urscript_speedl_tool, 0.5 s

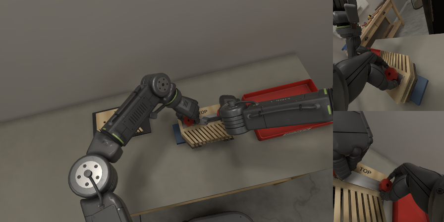R 116 692 314, 0 100 0, 11 0 99, 21, tips 13 16 104, 13 63 105, 5 36 62, -8 34 55, -18 33 50. L -1 693 290, 1 100 0, -95 1 31, 21, tips 13 -16 104, 13 -63 105, 6 -37 63, -8 -34 55, -18 -33 50. Base. Camera 814, -10 90 43, 99 11 0

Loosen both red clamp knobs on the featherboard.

speedl(in_tool([-0.004, 0.001, 0.001, 0.02, -0.01, -1.58]), a=5) # right
rq_move(250) # right
set_thumb([0.004, 0.052, -0.017]) # right
set_index([0.008, -0.050, -0.017]) # right
set_middle([0.000, 0.000, -0.011]) # right
set_ring([0.000, 0.000, -0.009]) # right
set_little([0.002, 0.000, -0.007]) # right
speedl(in_tool([0.001, 0.001, 0.000, -0.02, 0.01, -1.60]), a=5) # left
rq_move(248) # left
set_thumb([0.006, -0.059, -0.019]) # left
set_index([0.007, 0.057, -0.020]) # left
set_middle([0.000, 0.000, -0.012]) # left
set_ring([0.000, 0.000, -0.009]) # left
set_little([0.001, -0.002, -0.007]) # left
set_base([0.000, 0.000, 0.000])
